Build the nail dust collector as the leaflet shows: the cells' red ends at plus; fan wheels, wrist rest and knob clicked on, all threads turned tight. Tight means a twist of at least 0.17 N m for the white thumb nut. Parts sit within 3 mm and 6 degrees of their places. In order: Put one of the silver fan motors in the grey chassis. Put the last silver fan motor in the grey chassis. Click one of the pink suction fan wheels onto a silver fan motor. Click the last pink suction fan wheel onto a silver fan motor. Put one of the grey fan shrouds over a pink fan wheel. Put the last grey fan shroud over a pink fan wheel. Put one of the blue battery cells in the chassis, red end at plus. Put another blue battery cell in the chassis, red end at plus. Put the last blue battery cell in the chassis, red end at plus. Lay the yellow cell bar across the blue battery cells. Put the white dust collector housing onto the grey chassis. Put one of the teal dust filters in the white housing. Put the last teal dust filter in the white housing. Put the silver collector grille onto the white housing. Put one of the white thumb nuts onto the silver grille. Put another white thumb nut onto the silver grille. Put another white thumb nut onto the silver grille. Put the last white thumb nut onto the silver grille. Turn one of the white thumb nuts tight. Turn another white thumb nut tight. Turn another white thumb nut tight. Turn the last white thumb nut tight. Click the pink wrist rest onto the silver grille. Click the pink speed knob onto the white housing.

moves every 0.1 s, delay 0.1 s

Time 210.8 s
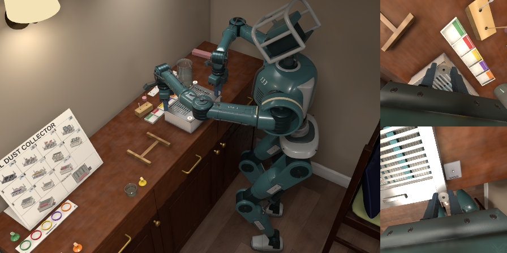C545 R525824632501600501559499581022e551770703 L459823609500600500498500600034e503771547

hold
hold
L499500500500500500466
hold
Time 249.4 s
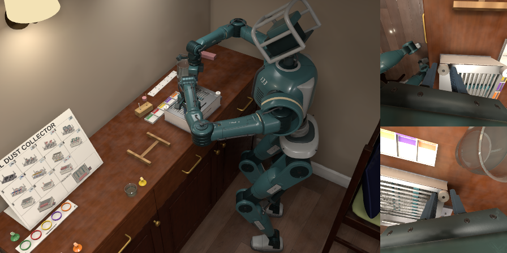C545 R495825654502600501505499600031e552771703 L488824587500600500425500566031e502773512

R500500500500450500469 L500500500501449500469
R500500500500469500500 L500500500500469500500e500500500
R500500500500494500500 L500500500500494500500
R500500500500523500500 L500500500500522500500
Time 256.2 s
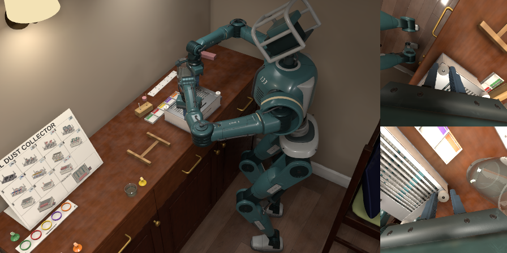C545 R495825654501600501452500588026e552772703 L488824587500600501401500516025e502773512

R500500500501523500500 L500500500500523500500
R500500500500544500500e499496500 L500500500500545500500
R500500500500553500500 L500500500500554500500e500498499
R500500500500555500500e499500499 L500500500500555500500
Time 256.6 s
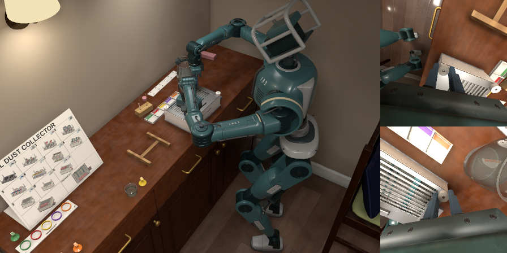C545 R495825654502600502500498600022e552771703 L488824587500600501422499563024e502774512

R500500500500556501500 L500500500500555500500
R500500500500555500500 L500500500500555500500
R500500500500555500500 L500500500500555500500e500496499
R500500500500555500500 L500500500500555500500
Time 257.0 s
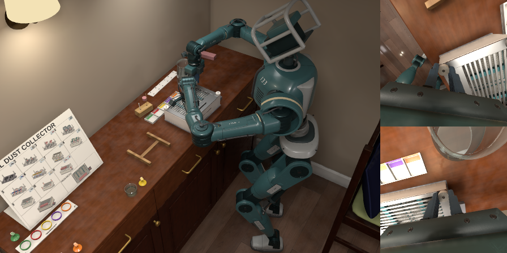C545 R495825654502600501567498575022e552772703 L488824587500600501483499599024e502773512

R500500500500555501500 L500500500500555500500
R500500500500555500500 L500500500500555500500
R500500500500555500500 L500500500500555500500
R500500500500555500500e500498500 L500500500500555500500e500497499
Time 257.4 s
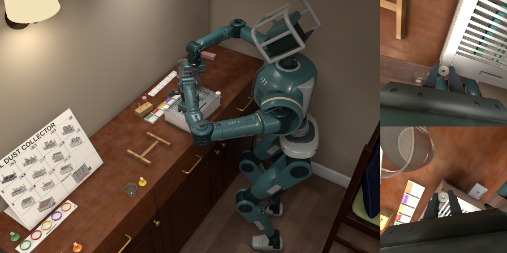C545 R495825654501600501600499501022e552772703 L488824587500600501561499579024e502773512

R500500500500555500500 L500500500500555501500
R500500500500556500500 L500500500500555501500
R500500500500555500500 L500500500500554500500
R500500500500555500500 L500500500500555500500e500496499
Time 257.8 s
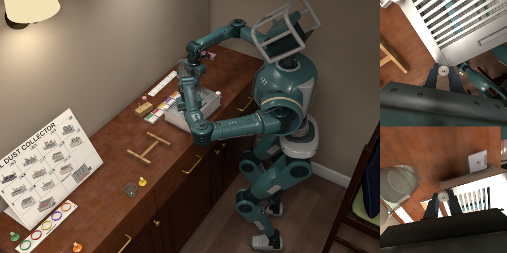C545 R495825654501600501569500427022e552772703 L488824587500600501600500509024e502772512

R500500500500555500500 L500500500500556501500
R500500500500554500500 L500500500500555501500
R500500500501555500500e501497501 L500500500500555501500
R500500500501555500500 L500500500500554501500
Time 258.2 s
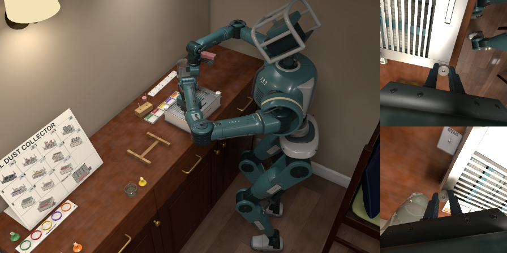C545 R495825654501600501493501400022e552773703 L488824587500600500574500433024e502771512

R500500500500555500500 L500500500500554500500
R500500500501555500500 L500500500500555500500
R500500500501554500500 L500500500500555500500e500497499
R500500500500555500500 L500500500500555500500
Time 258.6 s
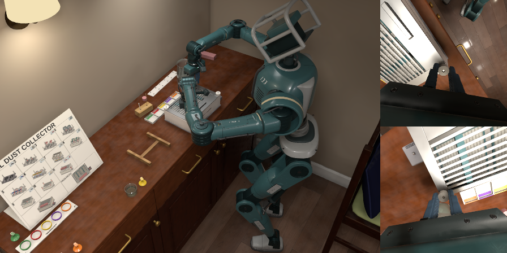C545 R495825654501600501422502437022e552773703 L488824587500600500501500400024e502772512

R500500500500555500500 L500500500500555500500
R500500500500555500500e501497501 L500500500500555500500
R500500500500555500500 L500500500500555500500
R500500500500551500500 L500500500500551500500e500496499
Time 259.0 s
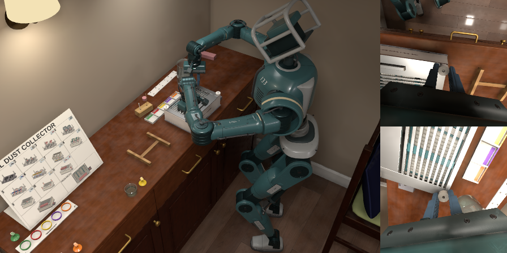C545 R495825654501600501401501514022e552773703 L488824587500600500428500431024e502771512

R500500500500533500500 L500500500500533500500
L500500500500512500500
hold
R500500500500500500500
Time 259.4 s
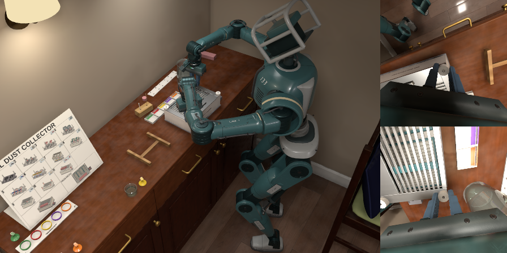C545 R495825654501600501414501551022e552773703 L488824587500600500407500464024e502770512

hold
R500500500500500500510 L500500500500500500510
R500500500500499500509 L500500500500499500507
R500500500500494500500 L500500500500494500500
R500500500500476500500 L500500500500475500500
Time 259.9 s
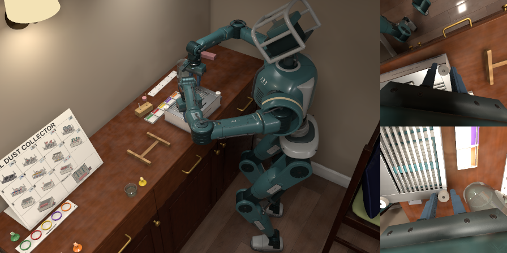C545 R495825654501600501413501550031e552773703 L488824587500600500407500463031e502770512

R500500500500456500500 L500500500500456500500
R500500500500447500500 L500500500500448500500
R500500500500446500500 L500500500500446500500
R500500500500446500500 L500500500500445500500e500500500
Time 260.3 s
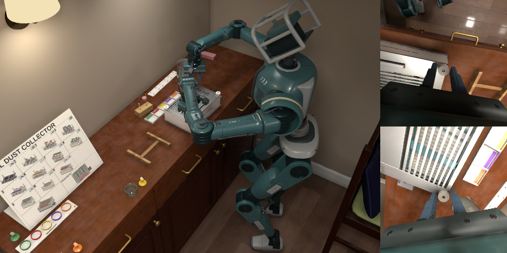C545 R495825654501600501401502488031e552773703 L488824587500600501448500415031e502771512

R500500500501445500500 L500500500500445500500
R500500500500445500500 L500500500500446500500
R500500500500444500500 L500500500500445500500e500498499
R500500500500446500500e501497501 L500500500500445500500
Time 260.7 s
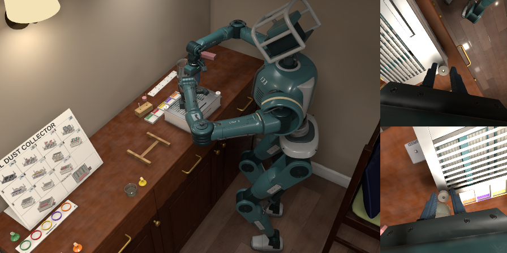C545 R495825654501600501442502419031e551773703 L488825587500600501527501404031e502772512

R500500500500445500500 L500500500500445500500
R500499500500445500500 L500500500500445500500
R500500500500445500500 L500500500500445500500
R500500500500445500500 L500500500500445500500
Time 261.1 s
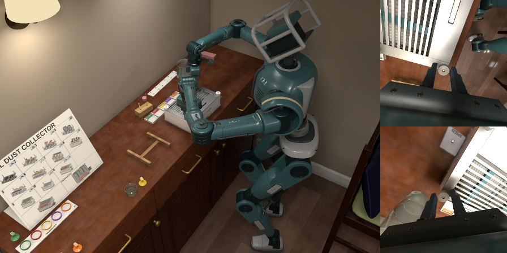C545 R495825654501600502520501402031e552773703 L488824587500600501589501455031e502771512

R500500500500446500500 L500500500500446500500
R500500500500446500500e501496501 L500500500500446500500e500500499
R500500500500445500500 L500500500500445500500
R500500500500445500500 L500500500500445500500
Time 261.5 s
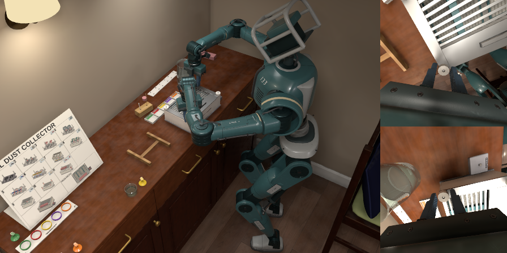C545 R495825654501600502590500457031e552772703 L488824587500600500590500544031e502772512

R500500500500445499500 L500500500500445500500e500499500
R500500500500445499500 L500500500500445500500
R500500500500445500500 L500500500501445500500
R500500500500444500500 L500500500501445500500
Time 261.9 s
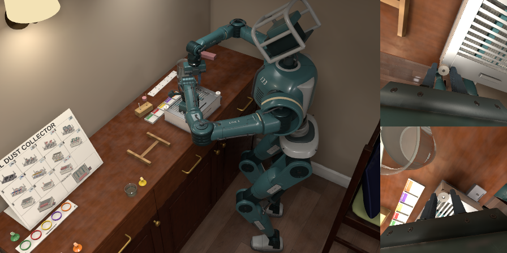C545 R495825654502600501596498528031e551772703 L488824587500600500538500593031e502772512

R500500500500445500500 L500500500500445500500e500501500
R500500500500445500500 L500500500500445500500
R500500500500446500500 L500500500500445500500
R500500500500446500500e499496500 L500500500500445500500e500499501
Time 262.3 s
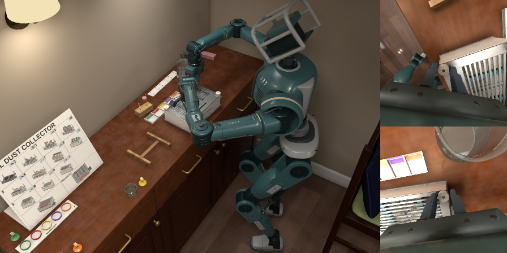C545 R495825654501600501544498590031e552772703 L488824587500600500458499591031e502773512

R500500500500445499500 L500500500500446500500
R500500500500445500500 L500500500501446500500
R500500500500449500469 L500500500501449500469
R500500500501469500500 L500500500500469500500
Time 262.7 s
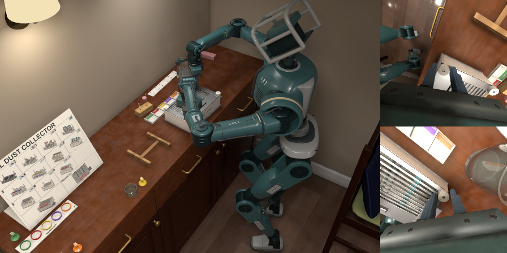C545 R495825654501600501465499594031e552771703 L488824587500600501405499531031e502774512

R500500500500494500500 L500500500500494500500
R500500500500522500500 L500500500500522500500e500496499
R500500500500544500500 L500501500500544500500
R500500500500554500500 L500501500500554500500
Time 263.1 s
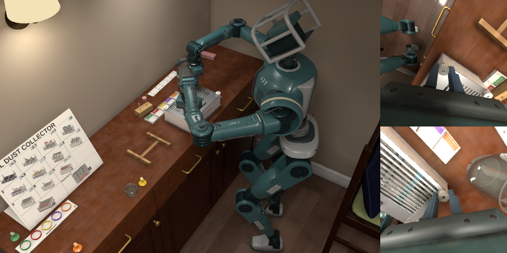C545 R495825654501600501470499595024e552772703 L488824587500600501407499536023e502774512

R500500500500556500500 L500500500500555500500
R500500500500555500500 L500500500500555500500e500497499
R500500500500555500500e501498501 L500500500500555500500
R500500500500555500500 L500501500499555500500
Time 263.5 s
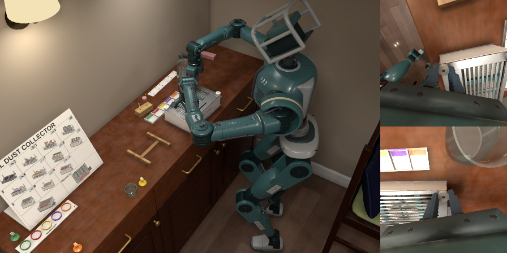C545 R495825654502600501559498581024e552772703 L488824587500600501473499596023e502773512

R500500500500555500500 L500501500499555500500
R500500500500555500500 L500500500500555500500
R500500500500555500500 L500500500500555500500e500496499
R500500500500555500500 L500500500500556500500
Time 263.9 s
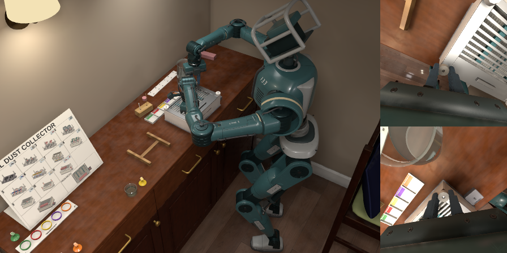C545 R495825654502600501598498521024e552772703 L488824587500600501544500590023e502773512

R500500500500555500500 L500500500500555500500
R500500500500555500500e500498500 L500500500500555500500
R500500500500555500500 L500500500500555500500
R500500500501555500500 L500500499500555500500
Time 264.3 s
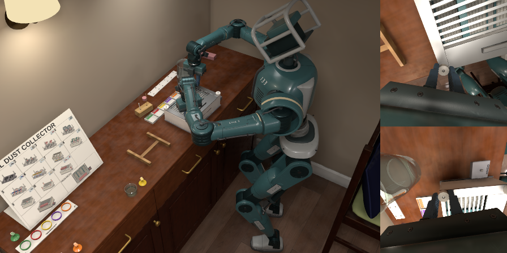C545 R495825654501600501582499443024e552772703 L488824587500600501596500528023e502772512

R500500500501555500500 L500500499500554500500e500497499
R500500500500555501500 L500500499500555500500
R500500500500555501500e500499500 L500500500500555501500
R500500500500555500500 L500500500500555501500
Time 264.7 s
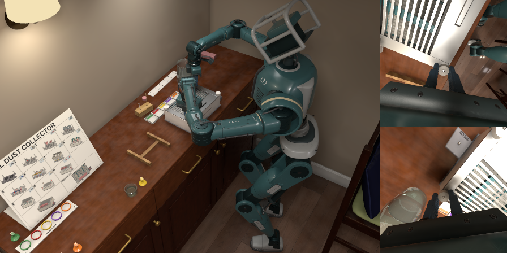C545 R495825654501600501514501401024e552773703 L488824587500600501586500449023e502771512

R500500500500554500500 L500500500500555500500
R500500500500554500500 L500500500500555500500e500498500
R500500500500555500500 L499500500500554500500
R500500500500555500500 L499500500500554500500
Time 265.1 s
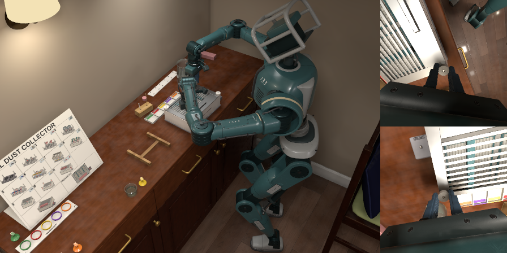C545 R495825654501600501437502422024e552773703 L488824587500600501521501402023e502771512

R500500500500555500500 L499500500500555501500
R500500500500555500500 L499500500500556501500e500497499
R500500500500555500500 L499500500500555500500
R500500500500555500500e501498501 L500500500500555500500
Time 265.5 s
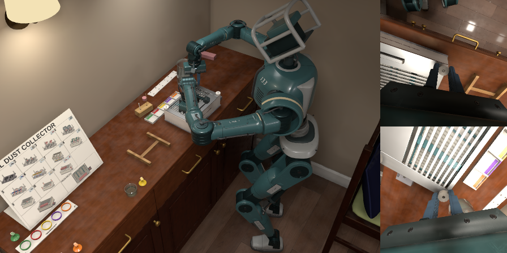C545 R495825654501600501400501504024e552774703 L488825587500600501434500425023e502771512

R500500500500551500500 L500500500500551500500
R500500500500532500500 L500500500500532500500
R500500500500512500500
hold
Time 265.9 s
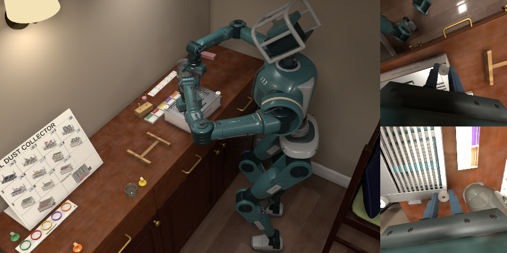C545 R495825654501600501414500551024e552773703 L488825587500600500406500465023e502771512

L500500500500500500500
R500500500500500500510 L500500500500500500510
R500500500500499500507 L500500500500499500509
R500500500500494500500 L500500500500495500500
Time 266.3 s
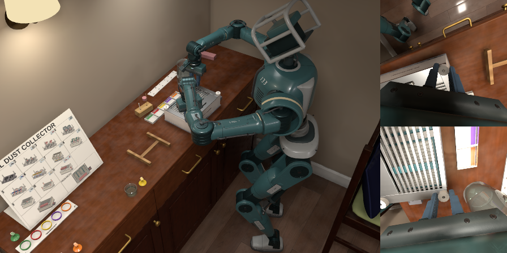C545 R495825654501600501414500551030e552773703 L488825587500600500407500464029e502771512

R500500500500476500500 L500500500500477500500
R500500500500457500500 L500500500500458500500e500497499
R500500500500449500500 L500500500500450500500
R500500500500447500500 L500500500500448500500
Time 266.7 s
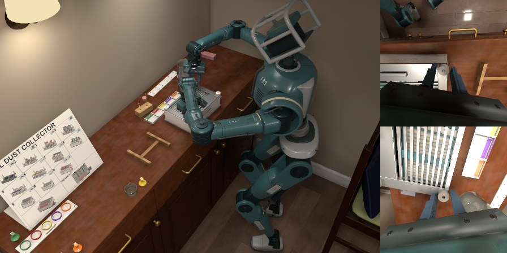C545 R495826654501600501400501510031e552773703 L488825587500600500430500429032e502771512

R500500500500446500500 L500500500500447500500
R500500500500447500500e501496501 L500500500500448500500
R500500500500447500500 L500500500500448500500
R500500500500447500500 L500500500500448500500
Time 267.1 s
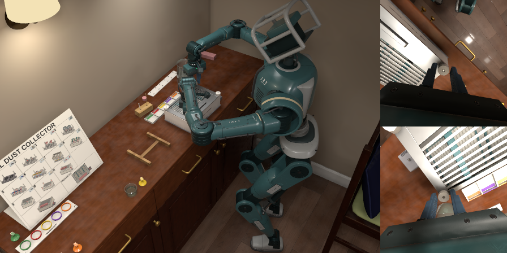C545 R495825654501600501424502435031e552773703 L488824587500600501501501400032e502771512

R500501500500447500500 L500501500500448500500e500500500
R500500500500447500500 L500500500500448500500
R500500500500447500500 L500500500500448500500
R500500500500447500500 L500500500500448500500e500500500
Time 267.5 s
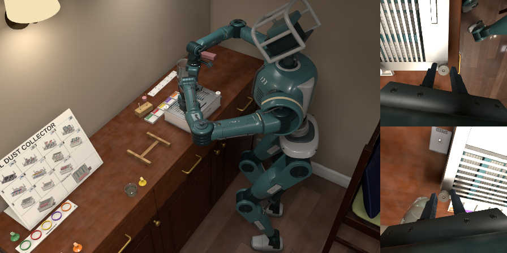C545 R495826654501600501493501400031e552773703 L488825587500600500571500430032e502772512

R500500500500447500500 L500500500500448500500
R500500500500446500500 L500500500500448500500
R500500500500447500500 L500500500500448500500e500500500
R500500500500446500500 L500500500500447500500
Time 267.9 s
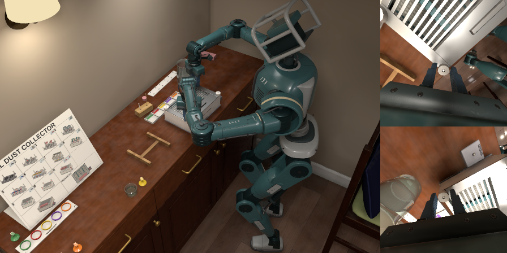C545 R495826654501600501567500426031e552773703 L488825587500600500600500500032e502772512

R500500500500447500500 L500500500500448500500
R500500500500447500500 L500500501500448500500
R500500500500447500500e501496501 L500500500500448500500e500500499
R500500500500447500500 L500500500500448500500
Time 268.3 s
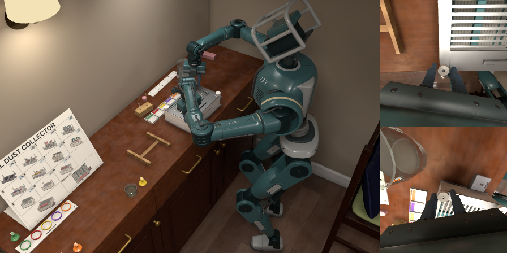C545 R495826654501600501600499496031e552773703 L488825587500600500571500571032e502773512

R500499500500446500500 L500500500500448500500
R500500500500446499500 L500500500500448500500e500500500
R500500500500447499500 L500500500500448500500
R500500500500447500500 L500500500501448500500
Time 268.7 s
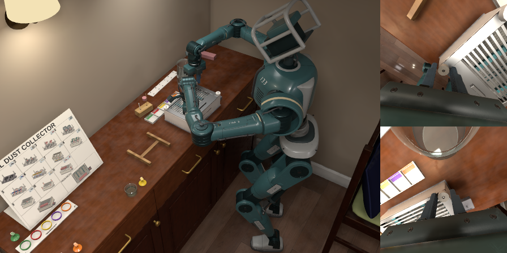C545 R495826654502600501572498569031e552772703 L488825587500600500500500600032e502773512

R500500500500447500500 L500500500501448500500e500500500
R500500500500451500469 L500500500500448500500
R500500500500470500500 L500500500500447500500
R500500500500494500500 L500500500500452500469
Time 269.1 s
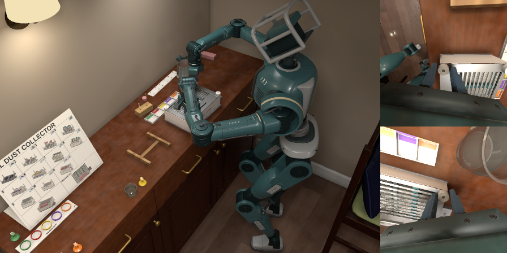C545 R495825654501600501507499600025e552772703 L488825587500600501429499571032e502773512

R500500500500521500500 L500500500500471500500
R500500500500541500500 L500500500500495500500
R500500500500550500500e501497501 L500500500500523500500
R500500500500551500500 L500500500500544500500
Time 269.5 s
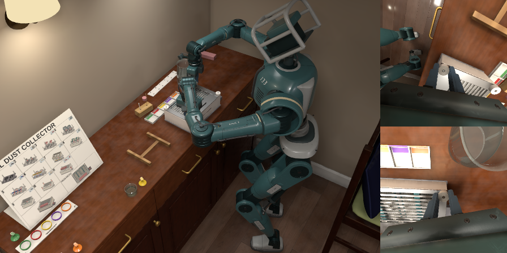C545 R495825654501600501543498590022e552772703 L488825587500600500412500548023e502774512

R500500500500552500500 L500500500500554500500e500497499
R500500500500551500500 L500500500500555500500
R500500500500551500500 L500500500500555500500
R500500500500551500500 L500500500500555500500e500496499
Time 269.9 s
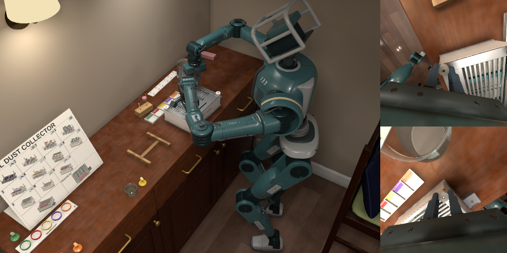C545 R495826654501600501594498534022e552772703 L488825587500600501472499596023e502773512

R500500500500551500500 L500500500500555500500
R500500500500552500500 L500500500500555500500
R500500500500552500500 L500500500500555500500
R500500500500551500500e501498501 L500500500500555500500
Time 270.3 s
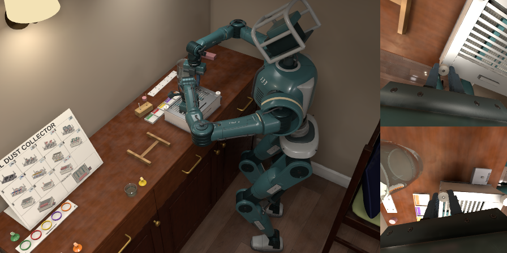C545 R495826654501600501591499459022e552773703 L488825587500600501552500586023e502773512

R500500500500551500500 L500500500500556500500e500495499
R500500500500551500500 L500500500500555500500
R500500500500551500500 L500500500499555500500
R500500500500551500500 L500500500499556500500
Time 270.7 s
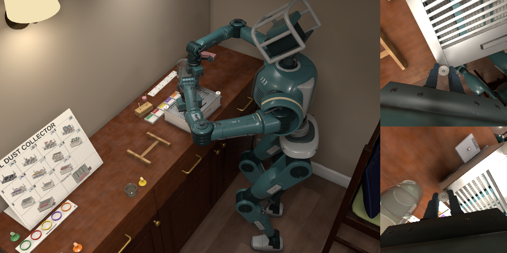C545 R495826654501600501537501407022e552772703 L488825587500600501598500519023e502772512

R500500500500551500500 L500500500500555500500
R500500500500551500500 L500500500500555500500e500499500
R500500500500551500500 L500500500500555500500
R500500500500551500500 L500500500500555500500
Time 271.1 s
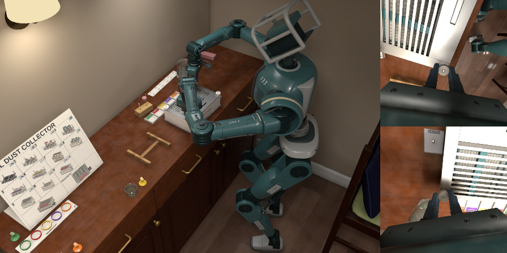C545 R495826654501600501462502407022e552773703 L488825587500600500580501441023e502772512

R500500500500551500500 L500500500500555500500e500496499
R500500500500551500500 L500500500500556500500
R500500500500552500500e501498501 L500500500500556500500
R500500500500548500500 L500500500500552500500
